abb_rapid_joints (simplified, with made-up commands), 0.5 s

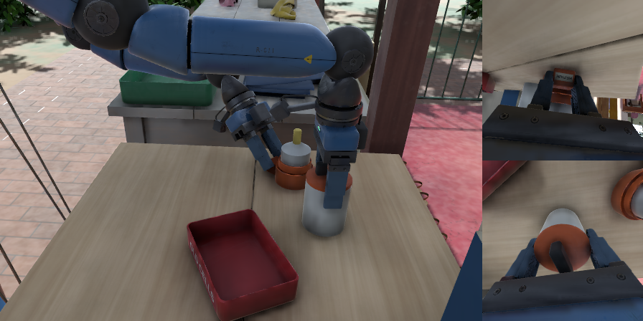R joints 5 49 37 0 -86 3, 691 -269 78, 1 0 -100, 14 99 0, 75. L joints -20 25 58 32 -48 -48, 641 -83 23, 42 -57 -70, 81 59 0, 32. Torso joints 788. Base. Camera 466 -804 457, 12 85 -51, 99 -14 1
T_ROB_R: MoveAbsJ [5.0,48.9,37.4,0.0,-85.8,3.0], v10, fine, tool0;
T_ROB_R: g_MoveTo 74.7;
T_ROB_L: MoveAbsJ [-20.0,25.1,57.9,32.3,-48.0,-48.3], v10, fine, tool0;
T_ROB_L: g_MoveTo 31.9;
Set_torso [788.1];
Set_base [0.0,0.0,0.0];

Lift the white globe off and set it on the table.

T_ROB_R: MoveAbsJ [5.0,48.8,37.2,0.0,-85.6,3.0], v10, fine, tool0;
T_ROB_R: g_MoveTo 89.7;
T_ROB_L: MoveAbsJ [-20.0,25.1,57.9,32.2,-47.9,-48.3], v10, fine, tool0;
T_ROB_L: g_MoveTo 0.0;
Set_base [0.1,-0.1,0.0];
